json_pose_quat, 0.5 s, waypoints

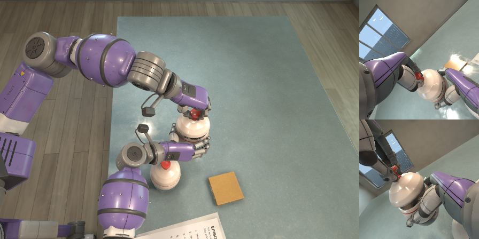R 621 272 183, 45 77 -45, 86 -50 0, 96, tips 16 -13 122, 21 103 125, 4 102 126, -13 98 122. L 619 279 279, 11 11 -99, -99 10 -10, 6, tips 15 -38 122, 20 -60 125, 3 -58 125, -12 -55 122. Camera 509 -81 862, 10 51 -85, 99 -9 6
{"right": {"position": [0.621, 0.272, 0.183], "rotation": [0.261, -0.739, -0.425, -0.454], "gripper": 0.096, "thumb": [0.016, -0.013, 0.122], "index": [0.021, 0.103, 0.125], "middle": [0.004, 0.102, 0.126], "ring": [-0.013, 0.098, 0.122]}, "left": {"position": [0.619, 0.279, 0.279], "rotation": [0.076, -0.670, 0.739, 0.002], "gripper": 0.006, "thumb": [0.015, -0.038, 0.122], "index": [0.020, -0.060, 0.125], "middle": [0.003, -0.058, 0.125], "ring": [-0.012, -0.055, 0.122]}}

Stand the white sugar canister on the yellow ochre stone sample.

{"right": {"position": [0.620, 0.271, 0.184], "rotation": [0.261, -0.738, -0.425, -0.454], "gripper": 0.085, "thumb": [0.014, 0.016, 0.125], "index": [0.020, 0.074, 0.128], "middle": [0.005, 0.079, 0.125], "ring": [-0.012, 0.092, 0.122]}, "left": {"position": [0.622, 0.280, 0.269], "rotation": [0.063, -0.669, 0.740, 0.016], "gripper": 0.000, "thumb": [0.018, -0.056, 0.115], "index": [0.020, -0.043, 0.118], "middle": [0.004, -0.050, 0.120]}}
